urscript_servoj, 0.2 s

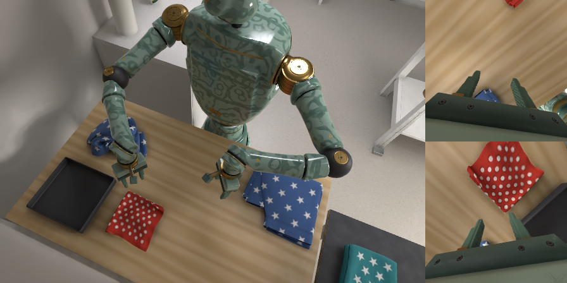R joints 76 21 -79 74 95 -97 14, 575 -104 119, 15 5 -99, 92 -38 12, 55. L joints 85 52 -89 119 104 -94 51, 433 198 172, 14 -10 -99, -71 -71 -3, 68. Torso joints 359. Base. Camera 766 315 1090, -45 -23 -86, -53 85 5
servoj([1.3250, 0.3579, -1.3727, 1.2927, 1.6628, -1.6926, 0.2483]) # right
rq_move(128) # right
servoj([1.4841, 0.9144, -1.5509, 2.0837, 1.8080, -1.6423, 0.8879]) # left
rq_move(98) # left
set_torso([0.359])
set_base([0.000, 0.000, 0.0000])

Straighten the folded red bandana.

servoj([1.3124, 0.3653, -1.3605, 1.2941, 1.6527, -1.6752, 0.1376]) # right
servoj([1.4345, 0.8212, -1.5325, 1.9825, 1.7351, -1.5952, 0.7277]) # left
rq_move(109) # left
set_base([0.000, 0.000, -0.0001])
